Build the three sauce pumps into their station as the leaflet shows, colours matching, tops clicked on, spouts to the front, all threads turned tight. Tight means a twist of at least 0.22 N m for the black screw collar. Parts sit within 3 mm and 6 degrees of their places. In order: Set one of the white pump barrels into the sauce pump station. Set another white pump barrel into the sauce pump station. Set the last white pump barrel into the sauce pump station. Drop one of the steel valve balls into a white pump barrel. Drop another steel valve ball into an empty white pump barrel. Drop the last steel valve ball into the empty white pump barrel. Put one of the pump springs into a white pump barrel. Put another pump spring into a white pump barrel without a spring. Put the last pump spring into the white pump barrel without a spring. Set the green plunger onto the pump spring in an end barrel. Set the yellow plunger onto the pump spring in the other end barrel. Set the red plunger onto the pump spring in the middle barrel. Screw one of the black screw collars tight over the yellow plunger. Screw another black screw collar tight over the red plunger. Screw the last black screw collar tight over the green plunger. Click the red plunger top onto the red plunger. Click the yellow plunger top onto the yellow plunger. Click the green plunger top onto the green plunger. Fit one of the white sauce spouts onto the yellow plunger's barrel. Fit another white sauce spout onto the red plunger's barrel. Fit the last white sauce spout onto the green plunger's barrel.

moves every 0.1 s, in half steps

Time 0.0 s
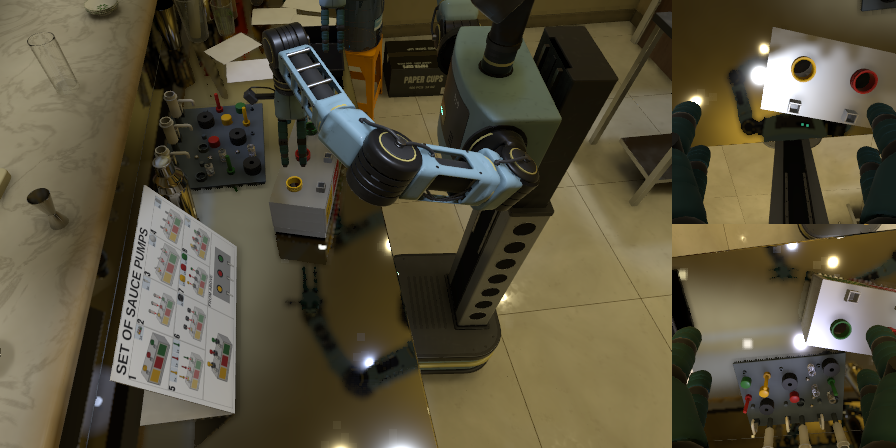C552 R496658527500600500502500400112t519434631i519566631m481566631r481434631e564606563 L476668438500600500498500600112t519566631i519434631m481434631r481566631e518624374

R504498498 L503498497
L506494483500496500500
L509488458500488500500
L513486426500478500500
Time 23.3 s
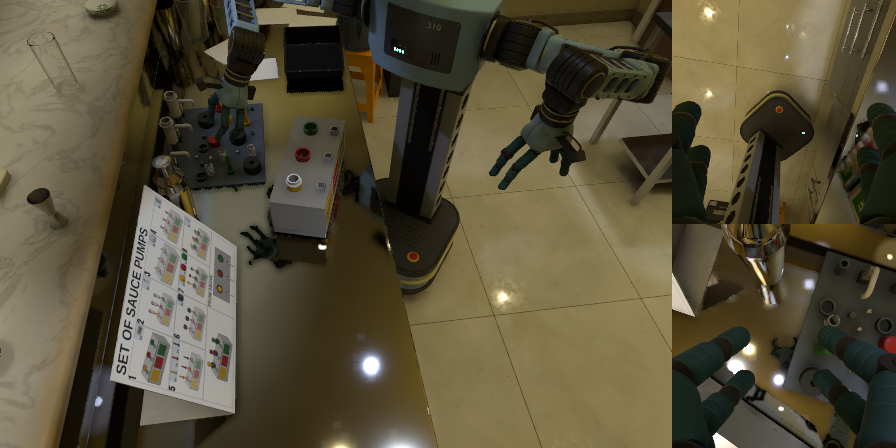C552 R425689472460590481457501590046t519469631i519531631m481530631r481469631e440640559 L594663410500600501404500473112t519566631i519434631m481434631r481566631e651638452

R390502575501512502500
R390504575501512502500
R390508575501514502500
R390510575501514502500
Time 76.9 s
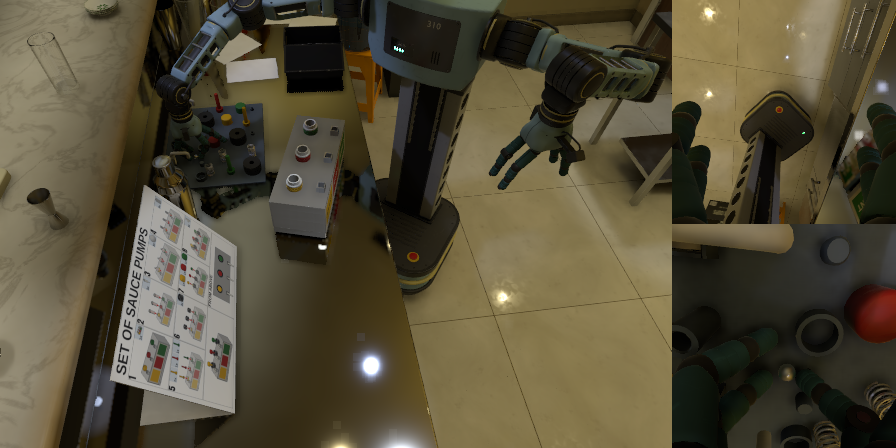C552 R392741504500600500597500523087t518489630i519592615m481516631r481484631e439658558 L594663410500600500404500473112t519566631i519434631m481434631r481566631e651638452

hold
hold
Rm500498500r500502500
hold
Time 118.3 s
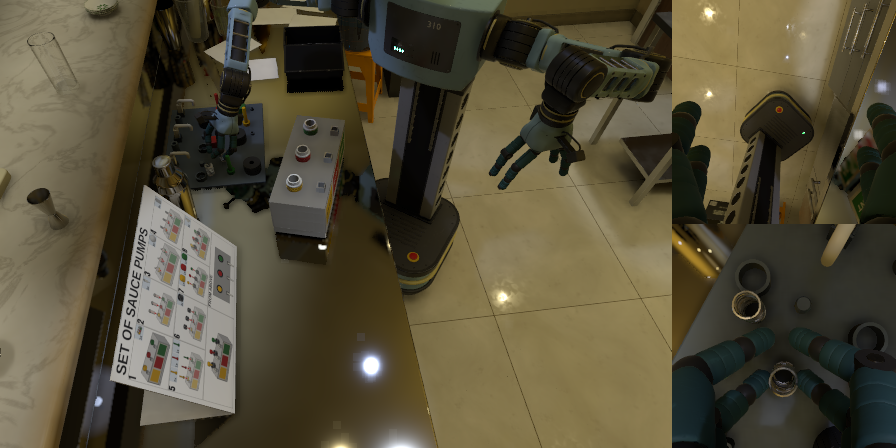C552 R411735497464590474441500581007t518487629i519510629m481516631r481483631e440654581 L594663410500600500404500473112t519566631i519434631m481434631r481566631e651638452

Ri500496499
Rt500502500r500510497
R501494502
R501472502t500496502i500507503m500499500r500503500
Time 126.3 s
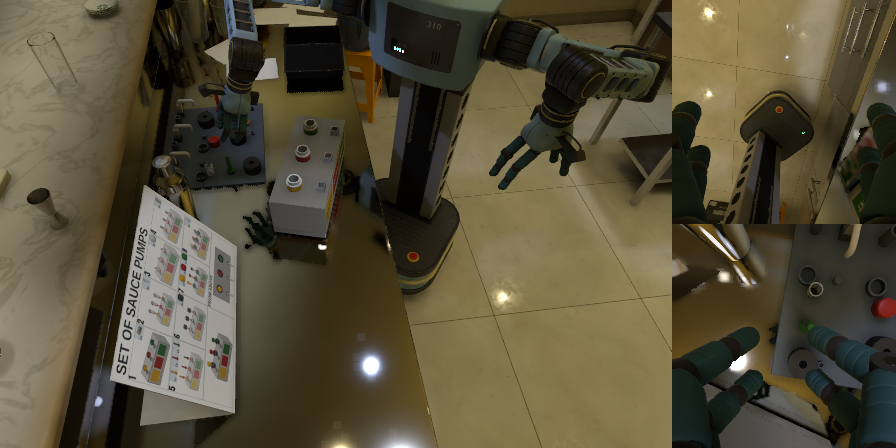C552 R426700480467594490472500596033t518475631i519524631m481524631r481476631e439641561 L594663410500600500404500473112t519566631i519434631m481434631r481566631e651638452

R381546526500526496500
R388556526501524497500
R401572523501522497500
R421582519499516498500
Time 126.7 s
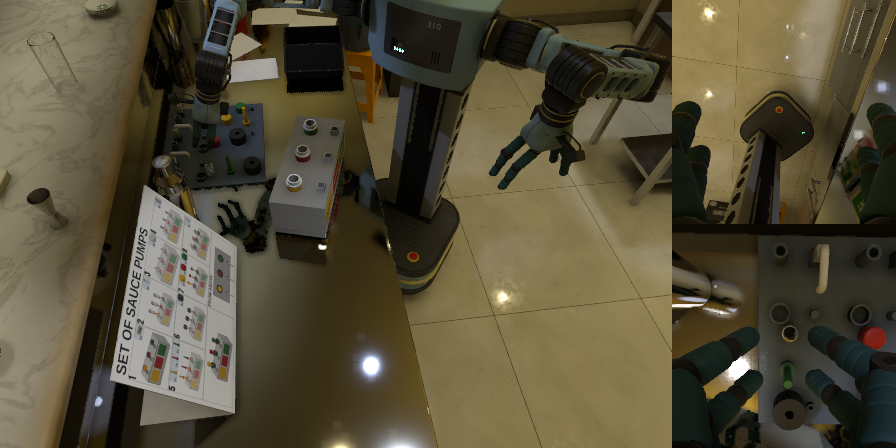C552 R407710484470595496486500599033t518475631i519524631m481525631r481476631e439646561 L594663410500600500404500473112t519566631i519434631m481434631r481566631e651638452

R450580514500510500500
R477566507498504501500e500516483
R494542502
hold
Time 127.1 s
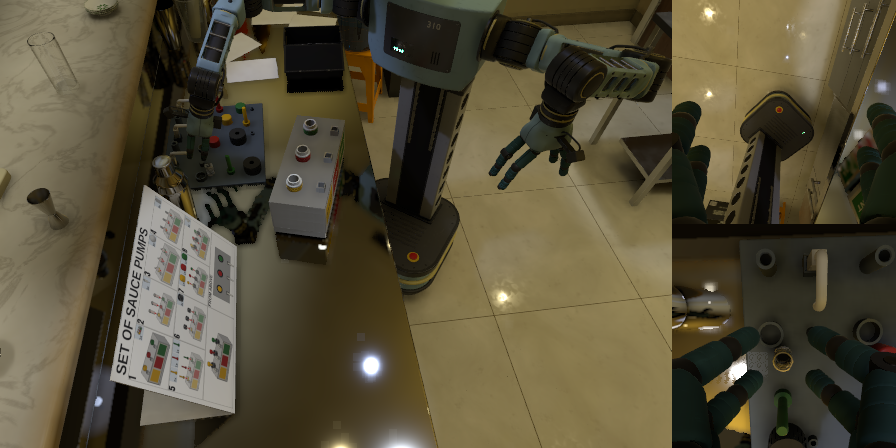C552 R402721485470595497489500599033t518475631i519524631m481525631r481476631e438649559 L594663410500600500404500473112t519566631i519434631m481434631r481566631e651638452

hold
hold
R501500502
R501502502
R503518501
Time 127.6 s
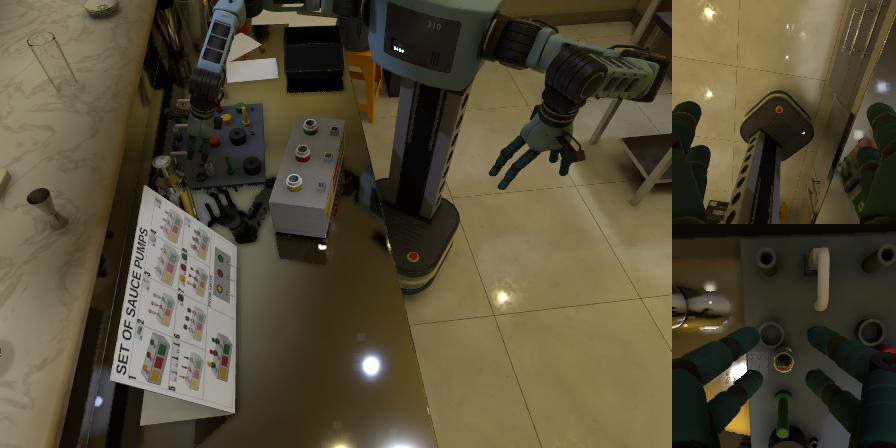C552 R402722485470595496489500599033t518475631i519524631m481525631r481476631e438649559 L594663410500600500404500473112t519566631i519434631m481434631r481566631e651638452

R502538499
R502556499
R502562499
R501554502
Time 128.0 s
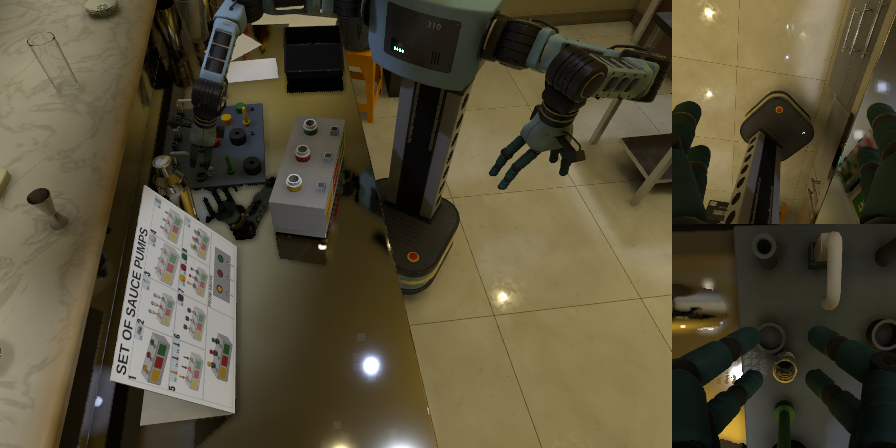C552 R402730484470595496489500599033t518475631i519524631m481525631r481476631e439652556 L594663410500600500404500473112t519566631i519434631m481434631r481566631e651638452

R502540504
R502522504
R503510503
hold
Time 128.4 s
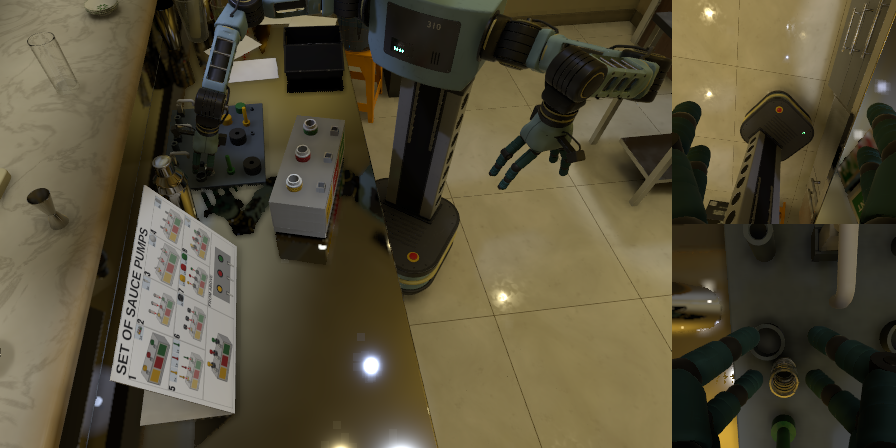C552 R402735485470595496489500599033t518475631i519524631m481525631r481476631e439654555 L594663410500600500404500473112t519566631i519434631m481434631r481566631e651638452

hold
hold
R501498502500502500500t500505500i500495500m500495500r500504500
Rm500491500
Rt500505500m500496500r500504500
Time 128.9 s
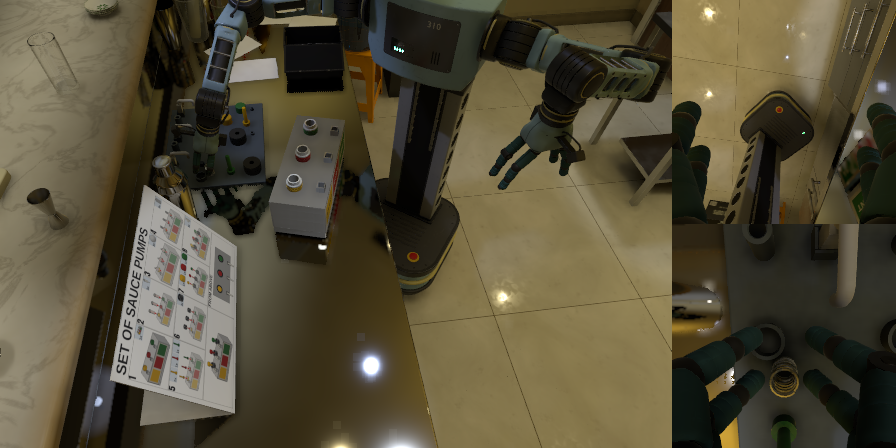C552 R403735485470595497490500599026t518479631i519522631m481521631r481478631e439654555 L594663410500600500404500473112t519566631i519434631m481434631r481566631e651638452

Rt500505500i500495500m500496500r500504500
Rt500505500i500496500m500496500r500504500
Ri500496500r500504500
Rt500501500i500499500m500499500r500501500
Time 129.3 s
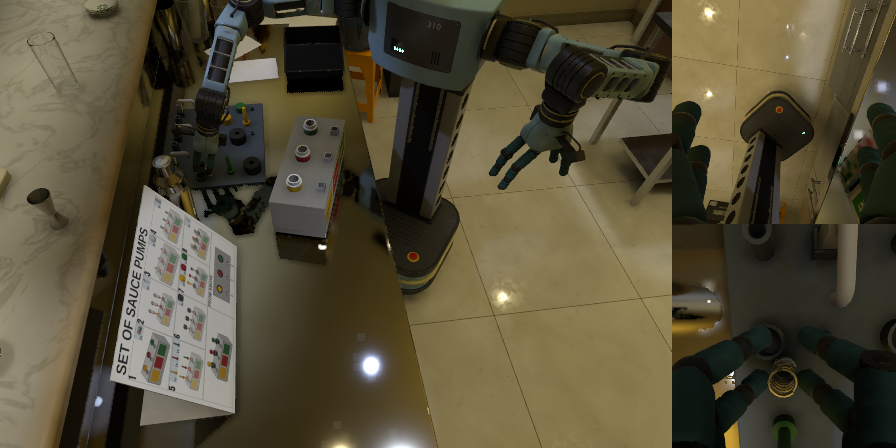C552 R403735485470595497490500599016t518484631i519517631m481517631r481481631e439654555 L594663410500600500404500473112t519566631i519434631m481434631r481566631e651638452

Rt500502499i500495498m500495498r500506498
R501496502t500504498i500492497m500491497r500509497
R501474502r500509497
R503448501t500505499i500494498m500490497r500510497
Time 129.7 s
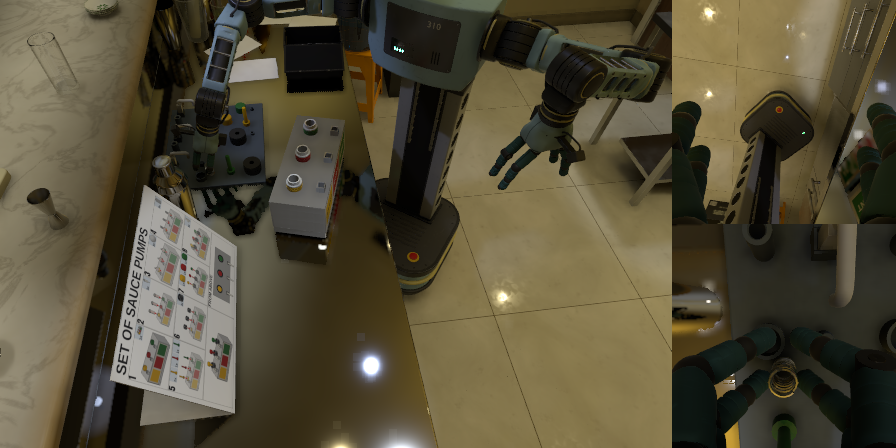C552 R403734485470595497490500599007t518488629i519511629m481516631r481482631e439654556 L594663410500600501404500473112t519566631i519434631m481434631r481566631e651638452

R514416503500504500500t500503499
R529396508500510500500
R550390512500520500500t500495502i500507503m500499500r500503500
R570396517502528499500e502462521
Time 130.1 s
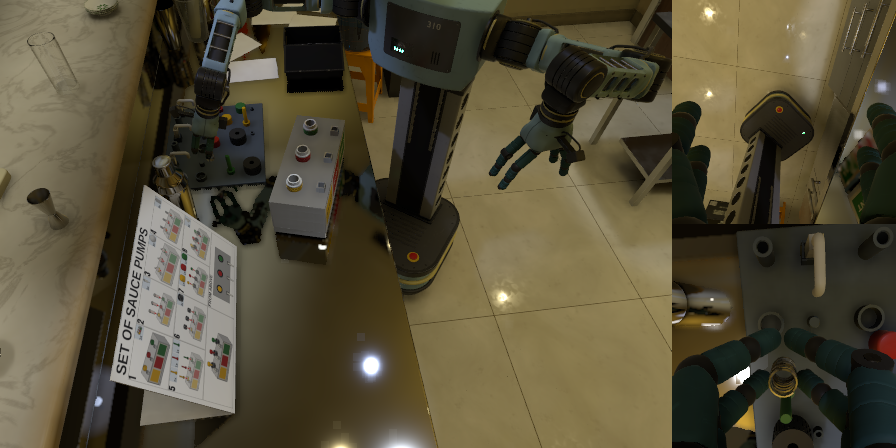C552 R407718485469595497495501600003t518490629i519509628m481517631r481482631e438649561 L594663410500600501404500473112t519566631i519434631m481434631r481566631e651638452

R586408519502536499500m500498500r500504500e503466512
R598418523502542499500m500497500e503468503
R609430525502544499500m500496500r500505500
R614440525502546499500m500495499
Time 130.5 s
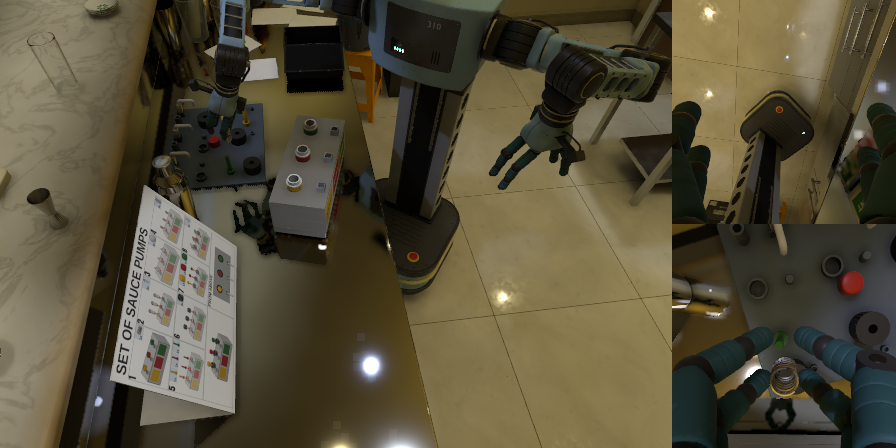C552 R423703489469595504518502598013t518485631i519515631m481518632r481483632e439643563 L594663410500600501404500473112t519566631i519434631m481434631r481566631e651637452

R618450526504548498500r500505499
R621456527503550497500m500494498r500506498
R625462527501550497500
R625468527501550497500m500493498r500506498
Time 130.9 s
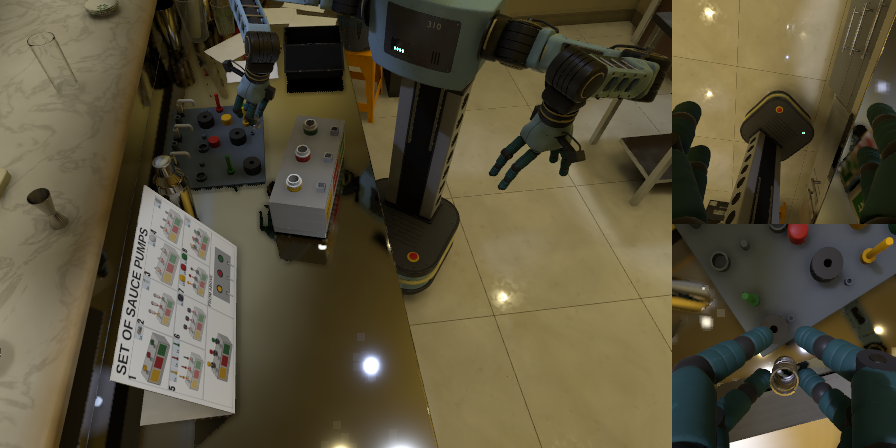C552 R444695493472595513545502589014t518485631i519515631m481518632r481483632e439640561 L594663410500600501404500473112t519566631i519434631m481434631r481566631e651637452

R628476528502552499500r500507498e511472457
R627480526504552498500m500492497
R625488527504550498500r500507497
R616498524501546497500
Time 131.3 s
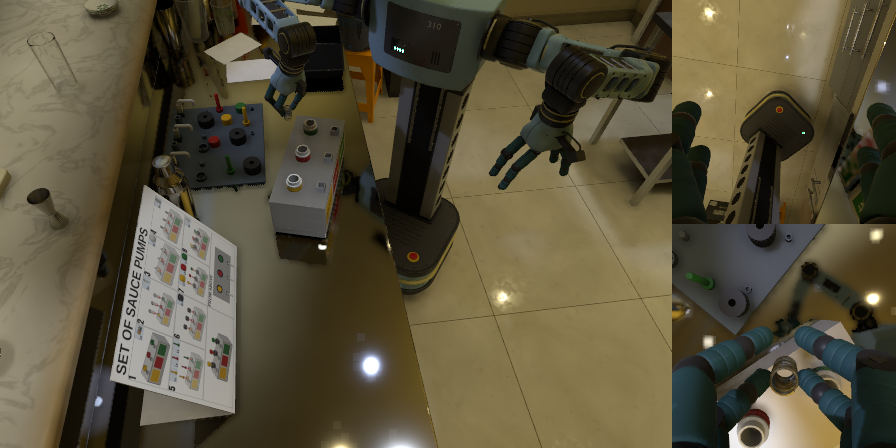C552 R466691498477595521570502571014t518485631i519515631m481517632r481483632e441635553 L594663410500600501404500473112t519566631i519434631m481434631r481566631e651638452

R586514519501536497500m500492497r500508497
R553528513501522497500m500491497
R525526507r500509497
hold
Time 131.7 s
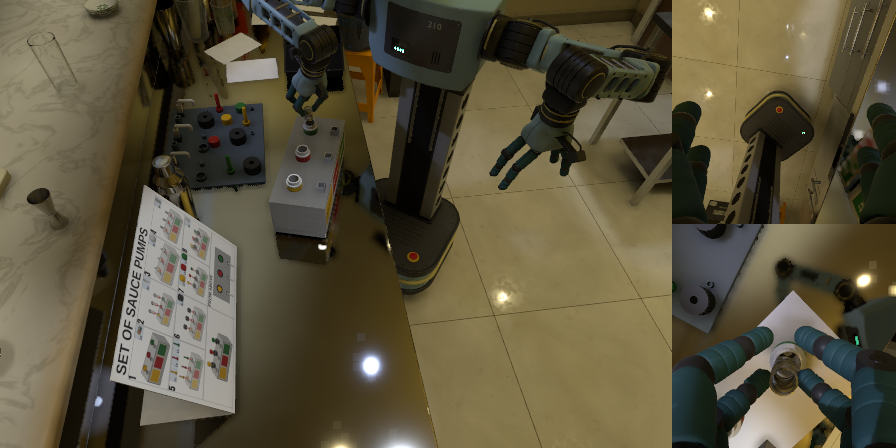C552 R478695500480595525581501559014t518485631i519515631m481517632r481483632e443635548 L594663410500600500404500473112t519566631i519434631m481434631r481566631e651638452

R503504503499502498500r500509496
Rm500490496r500510496
hold
Rm500489496
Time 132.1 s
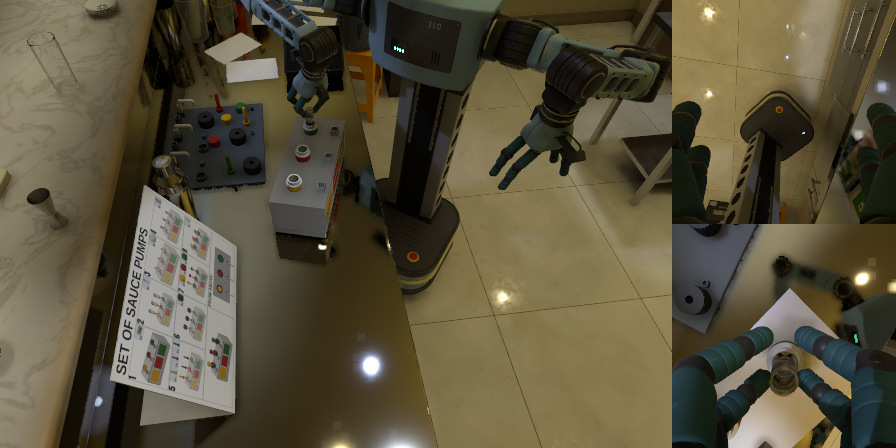C552 R478696500481595524581501559014t518485631i519515631m481517631r481483631e442635548 L594663410500600500404500473112t519566631i519434631m481434631r481566631e651638452

Rr500511496
R499500503
R500502504m500489496
R500504504m500488496
R500504504r500512496
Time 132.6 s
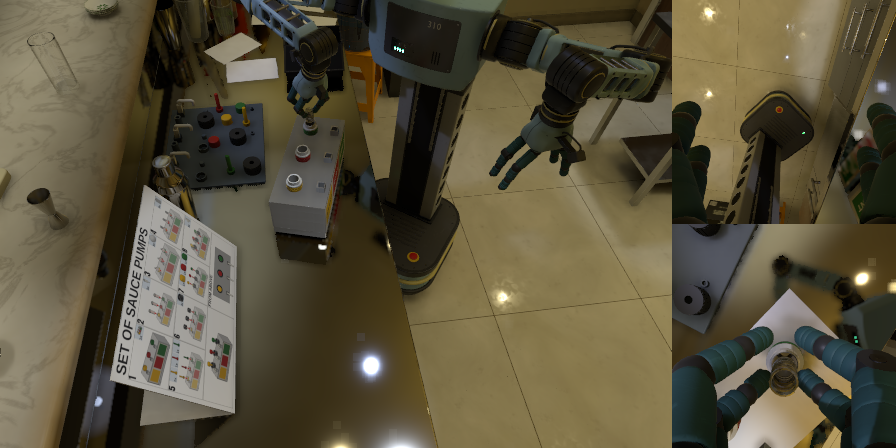C552 R478696500481595524581501559014t518485631i519515631m481517631r481483631e442636548 L594663410500600501404500473112t519566631i519434631m481434631r481566631e651638452

R500510504
R502516504m500487496
R501522502r500513496
R501524502
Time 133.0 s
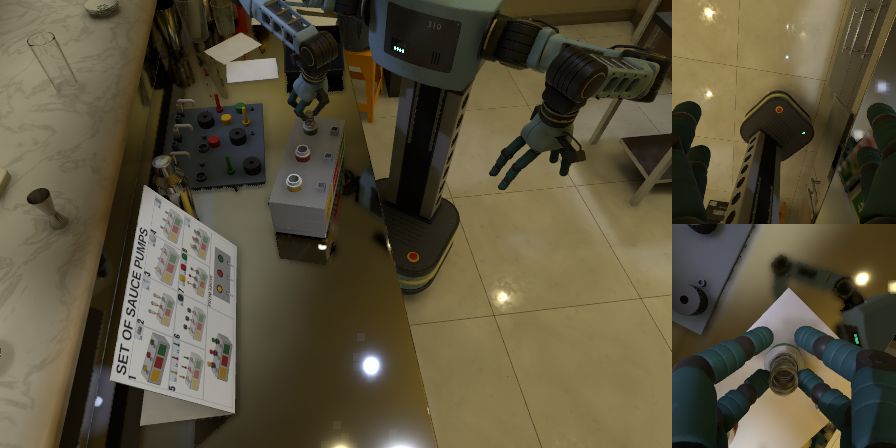C552 R478699501481595525581501559014t518485631i519515631m481516632r481483631e442637547 L594663410500600500404500473112t519566631i519434631m481434631r481566631e651638452

R499522503m500487495
R499518503m500486495r500514495
R499512503
hold
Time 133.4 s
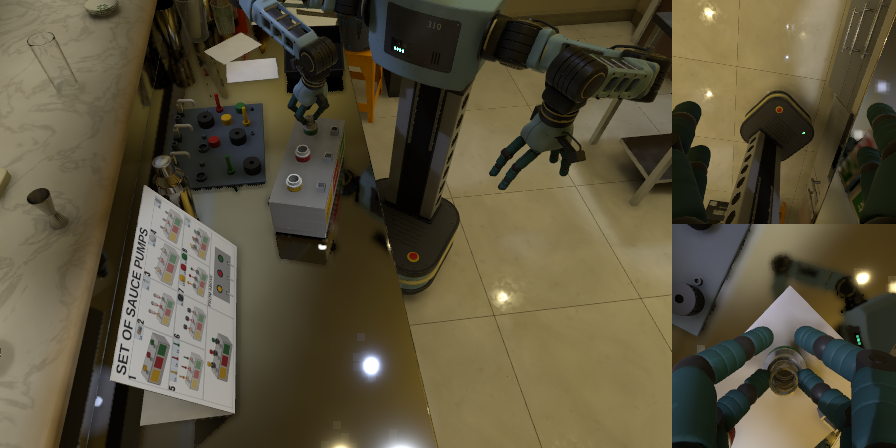C552 R478702501481595525581501559014t518485631i519515631m481516632r481483632e442638547 L594663410500600500404500473112t519566631i519434631m481434631r481566631e651638452

hold
Rm500485494r500515494
hold
Rt500498500i500501500m500486494r500514494
Rt500490500i500509500m500495496r500505496
Rm500497496r500504496
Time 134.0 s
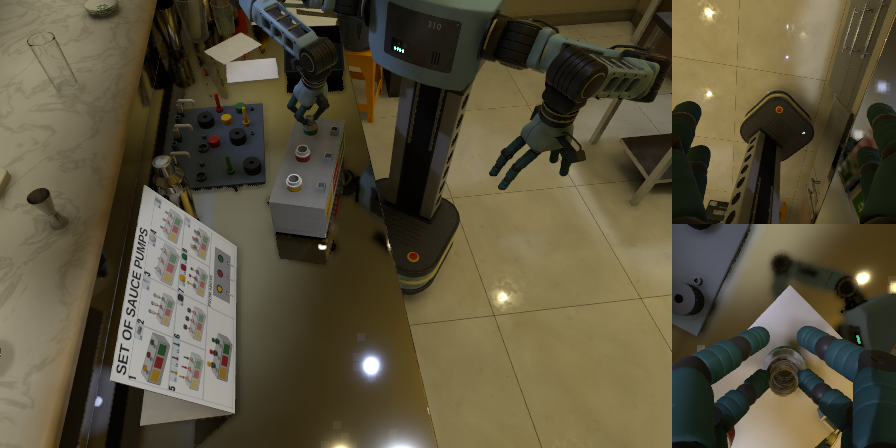C552 R478702501481595525581501559023t518480631i519519631m481517631r481483631e442638547 L594663410500600501404500473112t519566631i519434631m481434631r481566631e651638452

Rm500498496r500502496
Ri500504500m500499497r500501497
Rm500500498r500500498
Rm500501500r500499500
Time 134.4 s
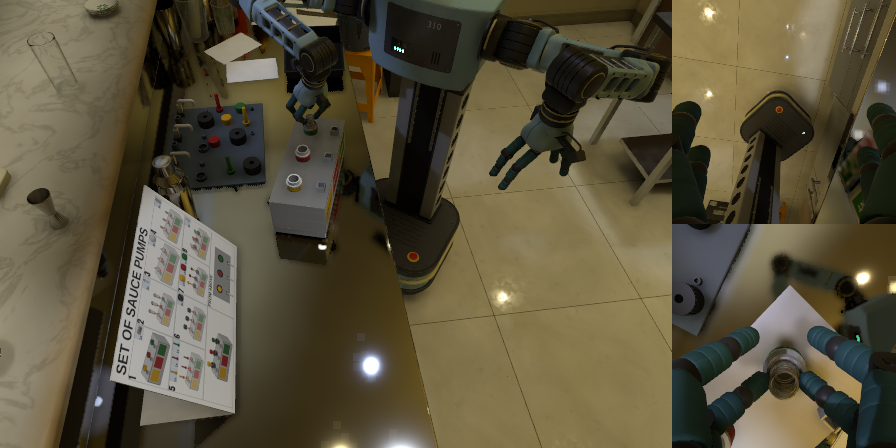C552 R478702501481595525581501559033t518475631i519524631m481518628r481482628e442638547 L594663410500600501404500473112t519566631i519434631m481434631r481566631e651638452

Rm500502501r500498501
Rm500503501r500497501
Rm500504502r500496502
Rm500504502r500495502
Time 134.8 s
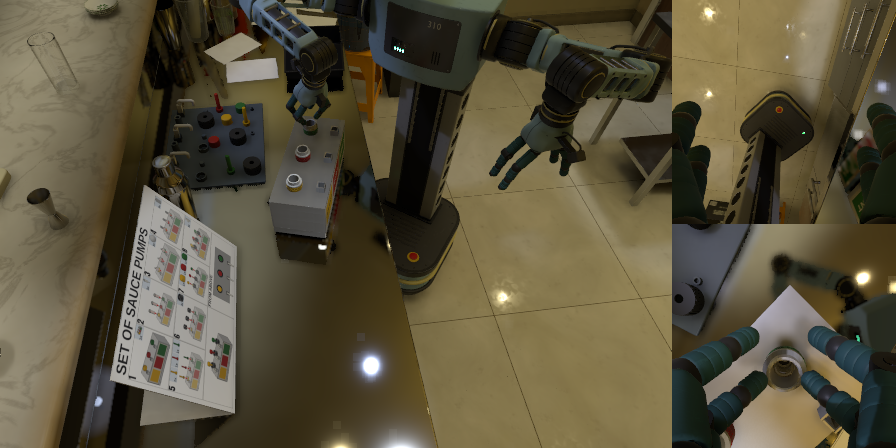C552 R478702501481595524581501559033t518475631i519524631m481521630r481479630e442638547 L594663410500600501404500473112t519566631i519434631m481434631r481566631e651638452

Rm500504502
hold
R501484502
R501460502
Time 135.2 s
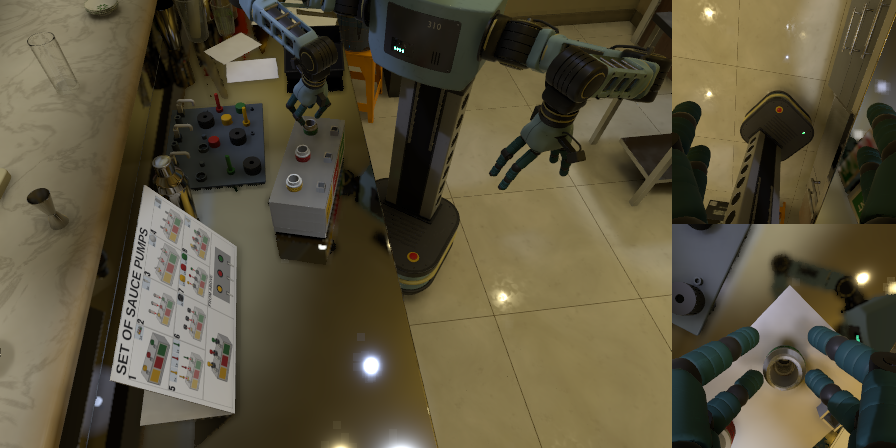C552 R478701500481595524581501559033t518475631i519524631m481524631r481476631e442638547 L594663410500600501404500473112t519566631i519434631m481434631r481566631e651638452

R475450497499496498500
R436458491500488500500
R399476485500482500500
R380494480500478500500e492506538
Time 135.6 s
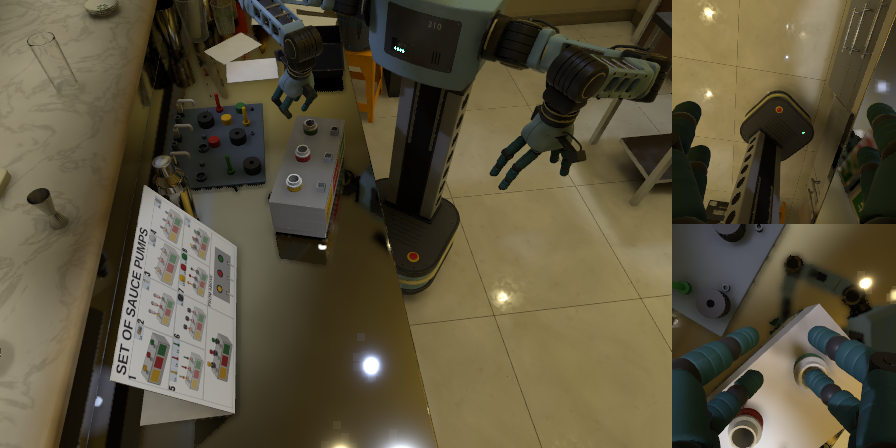C552 R467694498481595523577500564033t518475631i519525631m481524631r481476631e441637552 L594663410500600500404500473112t519566631i519434631m481434631r481566631e651638452

R371510479500476500500
R370518477501474502500
R373526478501474502500
R375532479499476503500
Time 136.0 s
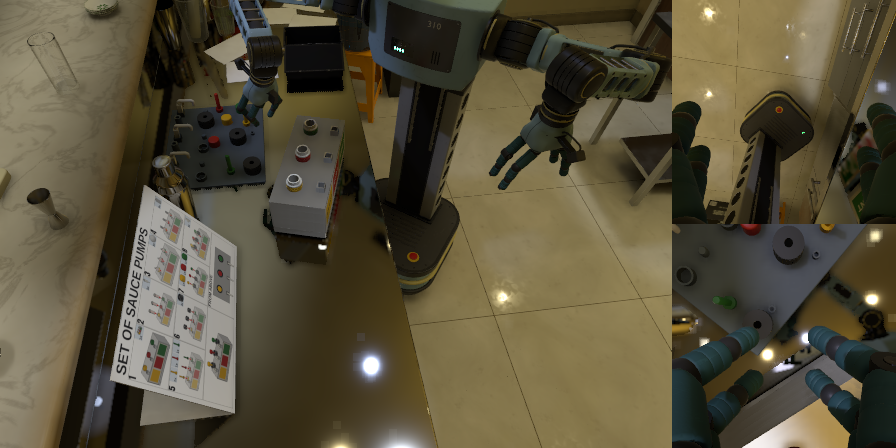C552 R444697494479595521566499575033t518475631i519525631m481524631r481476631e440639557 L594663410500600500404500473112t519566631i519434631m481434631r481566631e651637452

R378542480499476503500
R382552481498476505500
R394566483500478504500
R410580485499482503500
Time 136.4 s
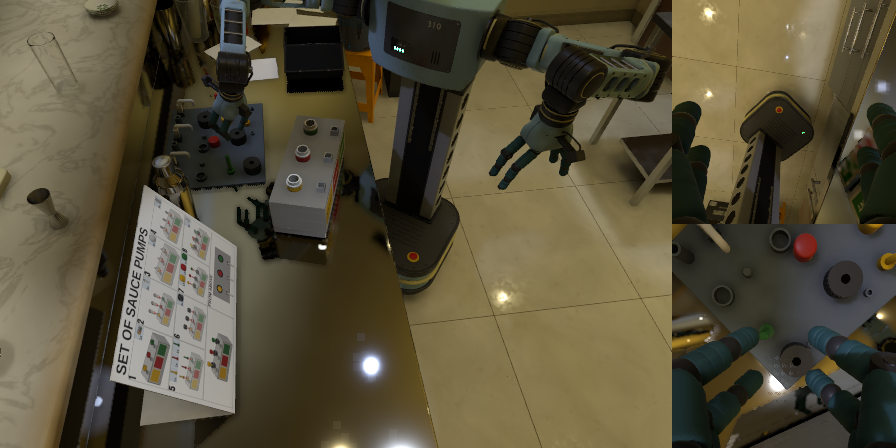C552 R424707490476595518556499583033t518475631i519525631m481524631r481476631e439643557 L594663410500600500404500473112t519566631i519434631m481434631r481566631e651637452

R437584489499488503500
R465576495497492503500
R487554501e501510491
R497528503e500504496
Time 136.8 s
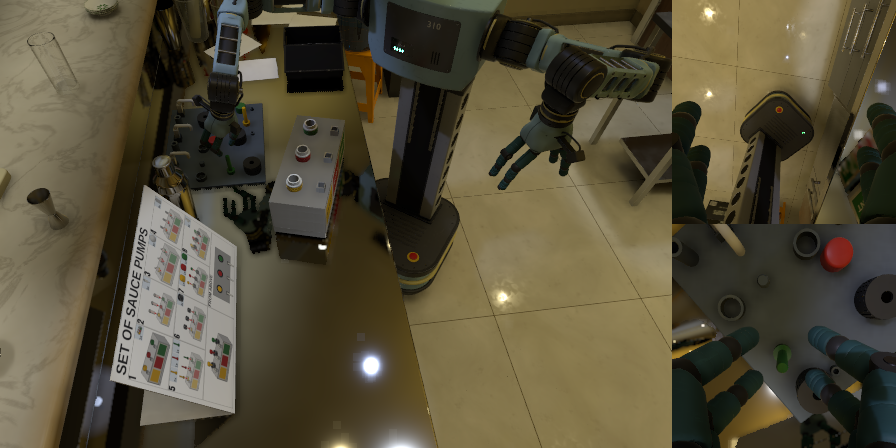C552 R418719489474595517552499585033t518475631i519525631m481524631r481476631e439647554 L594663410500600500404500473112t519566631i519434631m481434631r481566631e651638452

R501510502
hold
hold
R501502502
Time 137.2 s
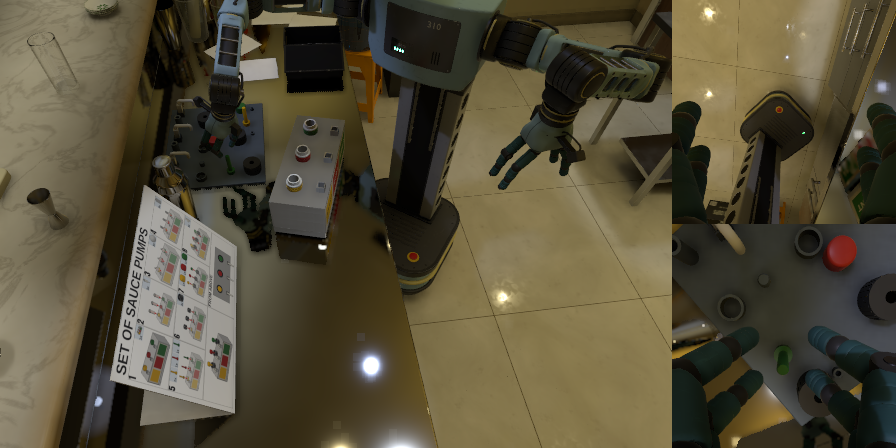C552 R418720489474595516552500585033t518475631i519525631m481524631r481476631e439647554 L594663410500600500404500473112t519566631i519434631m481434631r481566631e651638452

R500518500
R499536498
R499542498
R500536500
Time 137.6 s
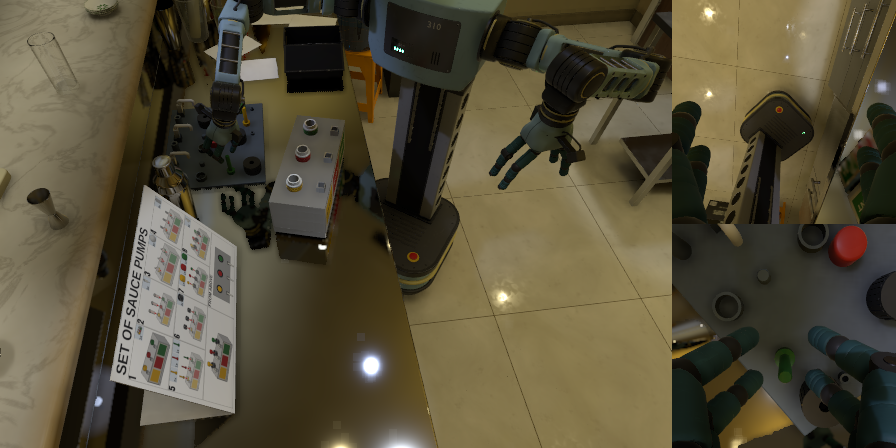C552 R418726488474595516552500585033t518475631i519525631m481524631r481476631e439649552 L594663410500600500404500473112t519566631i519434631m481434631r481566631e651638452

R501522502
R502510504
hold
hold
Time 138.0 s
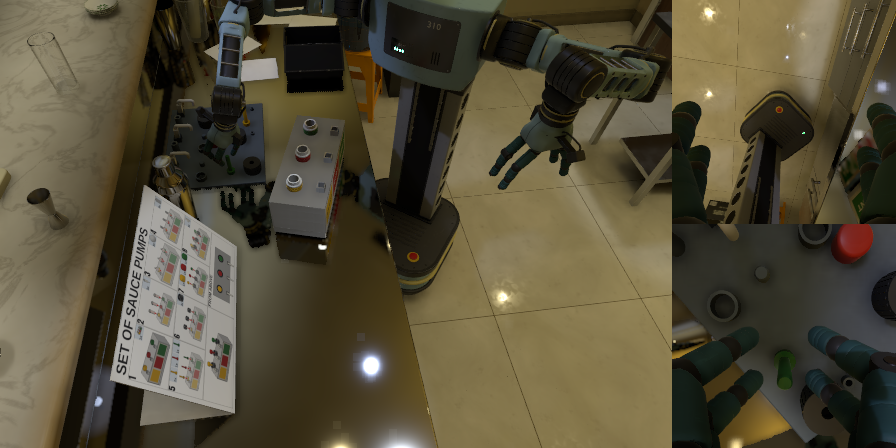C552 R418728488474595516552500585033t518475631i519525631m481524631r481476631e439650552 L594663410500600500404500473112t519566631i519434631m481434631r481566631e651638452

hold
Rt500505500i500495500m500495500r500504500
hold
Rt500505500m500495500r500504500
Rt500505500i500495500m500495500r500504500
Rt500505500i500495500m500495500r500504500
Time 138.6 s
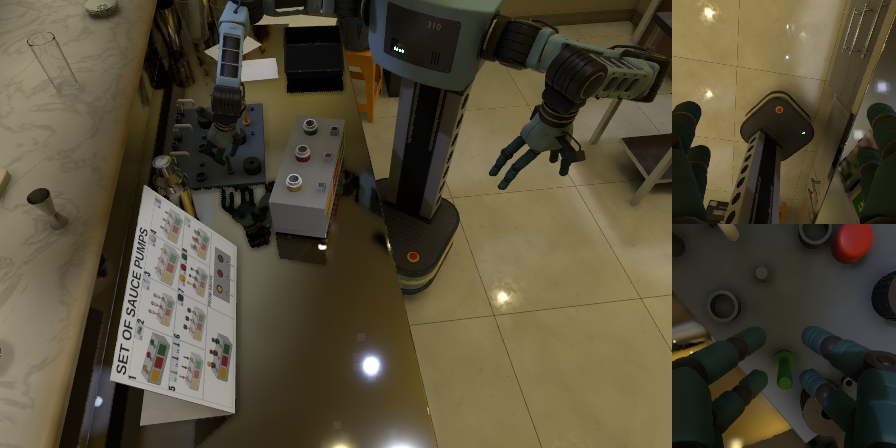C552 R418728488474595516552500585022t518481631i519520631m481519631r481480631e439650552 L594663410500600500404500473112t519566631i519434631m481434631r481566631e651638452

Rt500505500i500495500m500495500r500504500
Rt500505500i500495500m500495500r500504500
Rt500505500i500495500m500495500r500504500
Rt500504500i500495500m500495500r500504500
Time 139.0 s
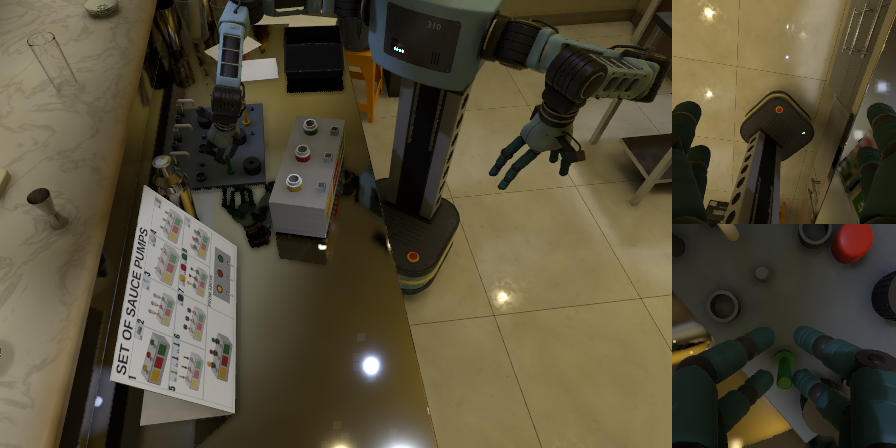C552 R418728488474595516552500585010t518487631i519514631m481514631r481484631e439650552 L594663410500600500404500473112t519566631i519434631m481434631r481566631e651638452

Rr500504500
Rr500504500
Rt500502499i500497499m500495498r500503499
R501496502t500505498i500492497m500490496r500508497
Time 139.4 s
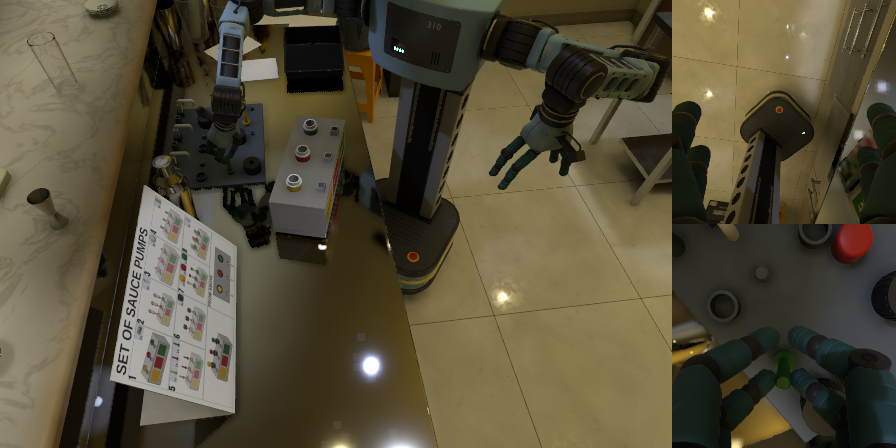C552 R418728488474595516552500585004t518490631i519510631m481512632r481487631e439650552 L594663410500600500404500473112t519566631i519434631m481434631r481566631e651638452

R501476502i500492496m500490495r500509496
R503450501t500504498
R510420503i500496498m500491496
R519398505500496500500t500499501i500502501m500496499r500503499
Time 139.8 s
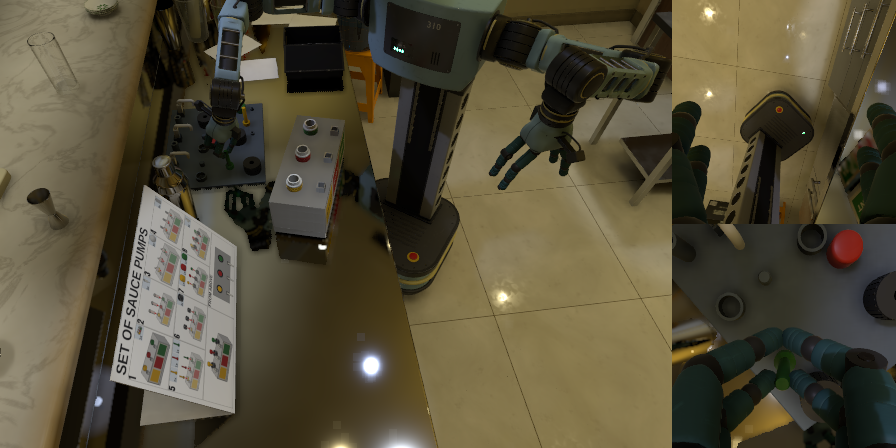C552 R418721488474595516552500585000t518493629i519506629m481511631r481487631e439648554 L594663410500600501404500473112t519566631i519434631m481434631r481566631e651638452

R538390508500492500500t500499501
R556392512502490499500i500501500e502464521
R574400513502486499500t500503498i500496498m500491496r500508497e503464518
R588412516502484499500t500498501i500503501m500499500r500504500e504466516
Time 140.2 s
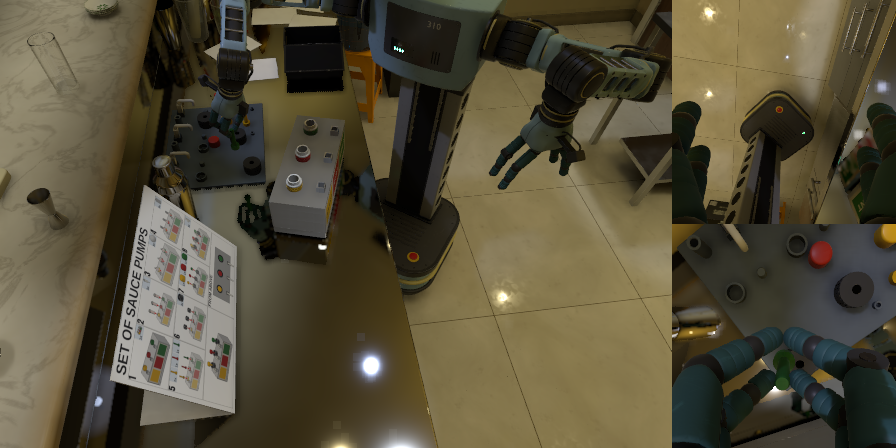C552 R427702490472595514547501588000t518492630i519507629m481511631r481487631e439642559 L594663410500600501404500473112t519566631i519434631m481434631r481566631e651638452

R598424519502482499500i500503502m500499500
R608434521502480499500r500505500
R612444521502478499500r500506499
R617452522502478499500m500497499r500506499
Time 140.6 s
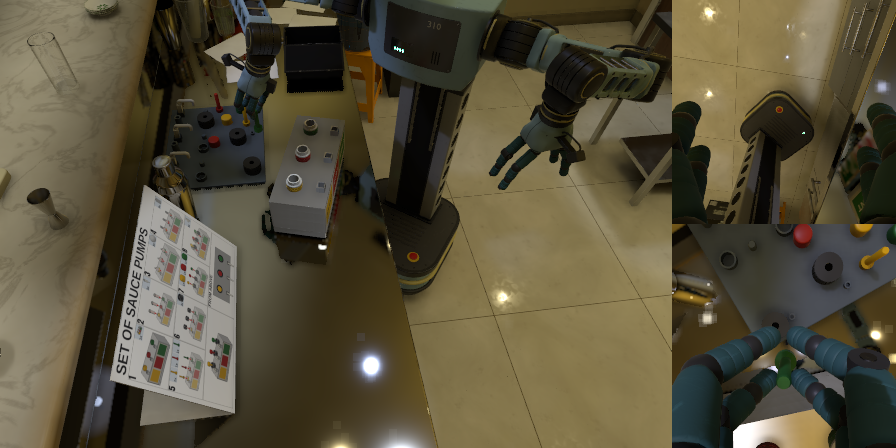C552 R444690492470595510536501593004t518490631i519510631m481513632r481488632e440638561 L594663410500600501404500473112t519566631i519434631m481434631r481566631e651638452

R619462523503478497500m500496499
R621470522503478497500m500495499r500506499
R619480523501478497500m500494498r500506498e512470467
R612492521501478497500
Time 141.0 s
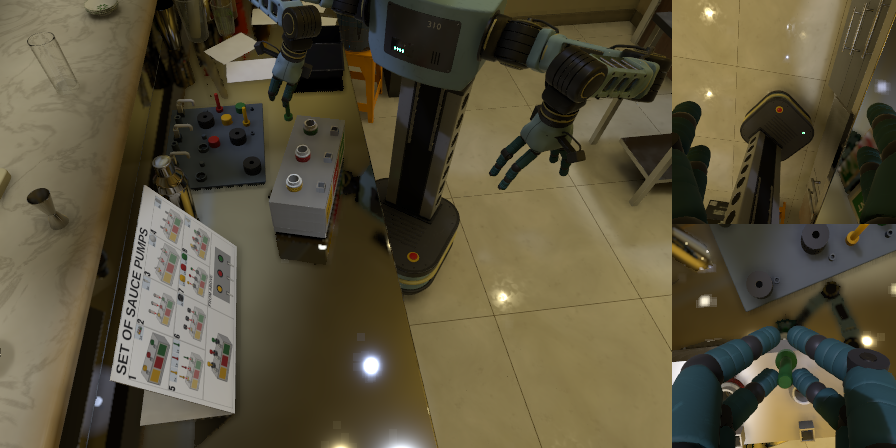C552 R465684496469595506523501597004t518490631i519510631m481513632r481489632e441633557 L594663410500600501404500473112t519566631i519434631m481434631r481566631e651637452

R582512516501484497500m500493498
R549528510m500492497r500506497
R522526506
Rm500492497r500507497
